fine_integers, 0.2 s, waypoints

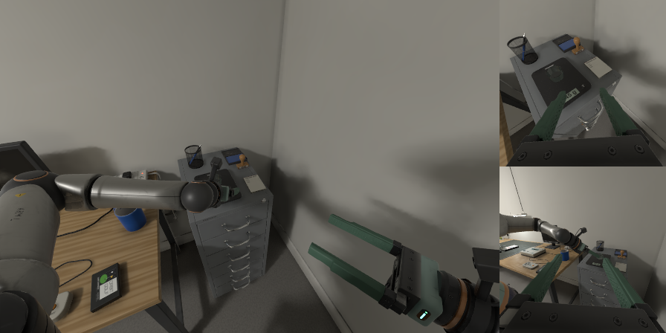R 337 -28 287, 33 94 -7, 93 -34 -14, 80. L 509 272 139, 76 15 -63, 19 -98 0, 66. Camera 121 32 567, 75 30 -59, 37 -93 0
33693,-2792,28742,-15584,-9434,-13131,8000,50852,27180,13946,-27531,-2698,-13142,6597

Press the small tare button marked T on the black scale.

33694,-2786,28762,-15589,-9439,-13137,8000,49756,26961,14848,-27520,-2692,-13100,7997
